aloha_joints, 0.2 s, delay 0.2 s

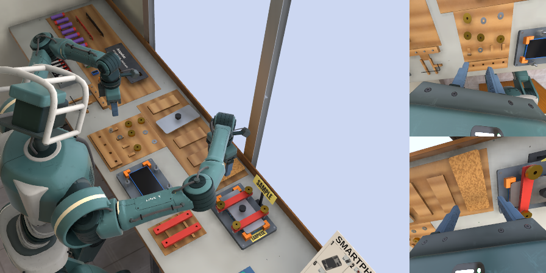R joints 101 22 -106 70 -76 83 -136, 562 -130 78, -1 0 -100, 2 -100 0, 87. L joints 92 59 -73 127 102 -104 49, 345 220 150, 1 -1 -100, -35 -94 1, 40. Torso joints 368. Base. Camera -154 -991 1545, 39 51 -77, 84 -55 5
[1.603, 1.037, -1.271, 2.221, 1.783, -1.810, 0.861, 0.37, 1.761, 0.387, -1.847, 1.218, -1.329, 1.453, -2.372, 0.79, 0.368, 0.000, 0.000, 0.000]

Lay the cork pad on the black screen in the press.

[1.655, 1.262, -1.272, 2.148, 1.801, -1.863, 0.899, 0.37, 1.681, 0.305, -1.860, 1.094, -1.359, 1.397, -2.416, 0.79, 0.367, 0.000, 0.000, 0.000]
